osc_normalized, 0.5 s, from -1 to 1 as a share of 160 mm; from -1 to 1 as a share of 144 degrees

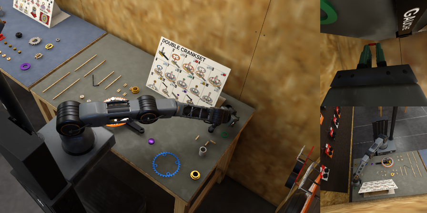R 643 -501 48, 71 -29 -64, 38 93 0, 15. Base. Camera -328 -723 1273, 51 36 -78, 58 -82 0

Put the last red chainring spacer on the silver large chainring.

[0.000, 0.000, 0.000, 0.000, 0.000, 0.000, 0.99, -0.164, 0.000, 0.000]
